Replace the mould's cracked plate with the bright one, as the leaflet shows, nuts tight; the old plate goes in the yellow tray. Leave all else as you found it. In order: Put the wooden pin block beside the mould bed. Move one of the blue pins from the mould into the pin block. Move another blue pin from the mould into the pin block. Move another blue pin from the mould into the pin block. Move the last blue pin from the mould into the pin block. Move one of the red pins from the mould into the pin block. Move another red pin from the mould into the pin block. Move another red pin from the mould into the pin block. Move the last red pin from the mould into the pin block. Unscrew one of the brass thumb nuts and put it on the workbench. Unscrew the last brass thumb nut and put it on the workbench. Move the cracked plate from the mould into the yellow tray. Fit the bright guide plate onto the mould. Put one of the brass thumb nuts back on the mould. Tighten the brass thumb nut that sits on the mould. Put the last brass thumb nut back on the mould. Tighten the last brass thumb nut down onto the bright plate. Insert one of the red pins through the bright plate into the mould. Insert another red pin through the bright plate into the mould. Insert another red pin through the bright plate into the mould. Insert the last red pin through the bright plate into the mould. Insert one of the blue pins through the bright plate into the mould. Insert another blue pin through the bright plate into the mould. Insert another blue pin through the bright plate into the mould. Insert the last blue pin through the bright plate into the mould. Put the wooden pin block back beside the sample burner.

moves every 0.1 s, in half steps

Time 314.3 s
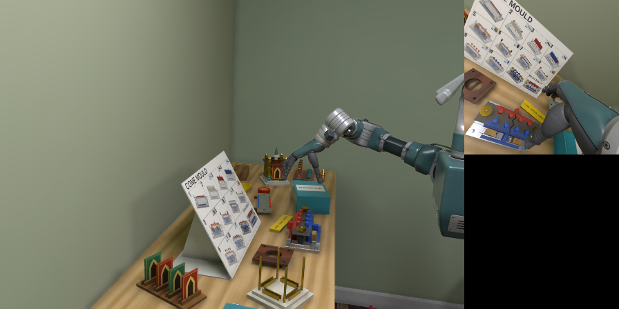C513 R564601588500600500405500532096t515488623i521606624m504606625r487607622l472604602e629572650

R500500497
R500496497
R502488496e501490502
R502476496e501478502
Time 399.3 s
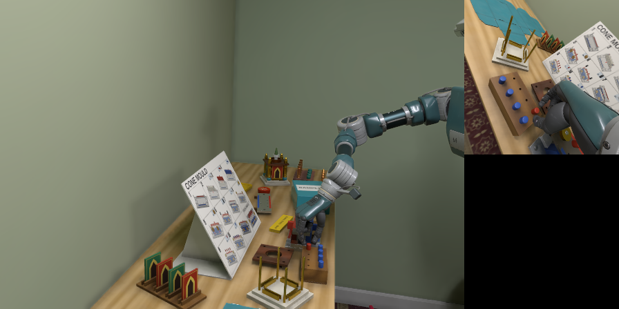C513 R565635543500600499405500467010t515528624i515565625m507542571r490542562l479539558e615567628

R502440526500494500500m500500502r500500502l500500502
R501452557502488499500r500500502
R502474584502484499500m499501501
R503492599500480500500m499501501r500499501
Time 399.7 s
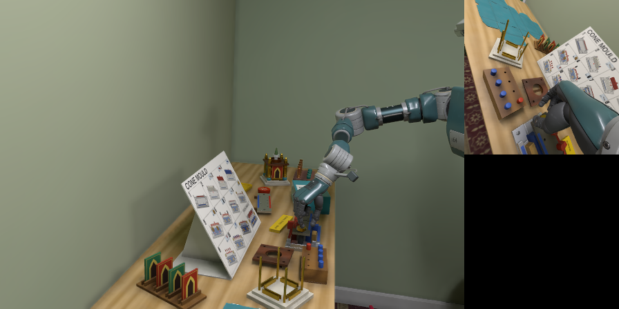C513 R565627556500600500409500459010t515528624i515565625m506542573r490542564l478539559e615561641

R504498600500480500500r500499501
R504500600500480500500m500501501
R501500597500480500500m500501501r500499501
R502498592500480500500
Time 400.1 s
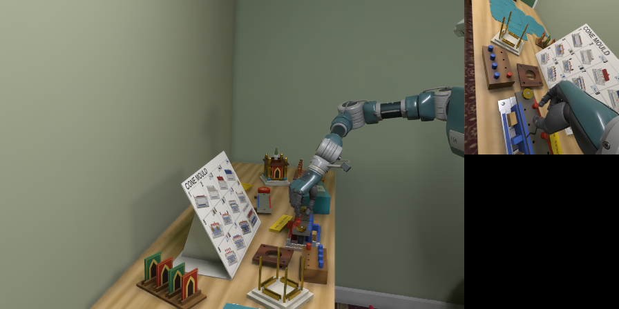C513 R565627577499600500416499446011t515528624i515565625m506543574r490541565l478539560e622557660

R502498582500484500500
R503500560502488499500r500500501
R502500539502492499500
R502500519
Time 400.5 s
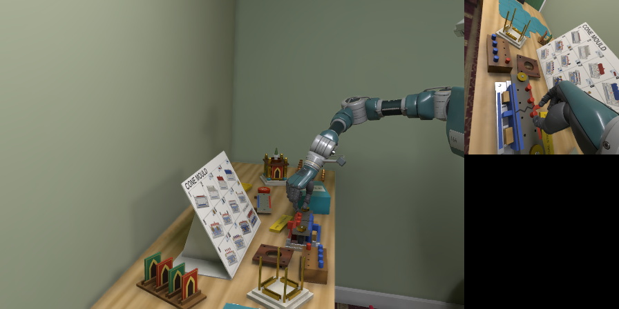C513 R565627589500600500420500439011t515528624i515565625m506543574r490540566l478539560e628553669

R502498506500498500500
hold
hold
R503510498
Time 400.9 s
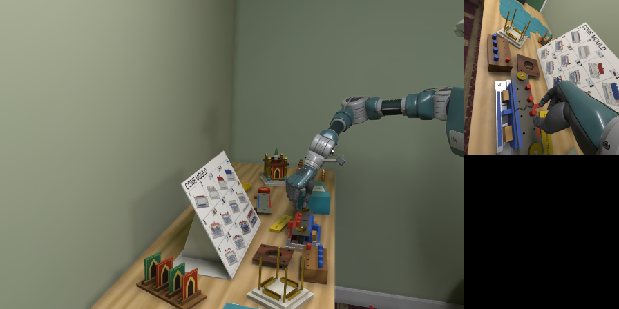C513 R565627589500600500421500439011t515528624i515565625m506543574r490540566l478539560e628553670

R503522498
R503530498
R502526499t500503500i500497500
R502520499t500505500i501495500
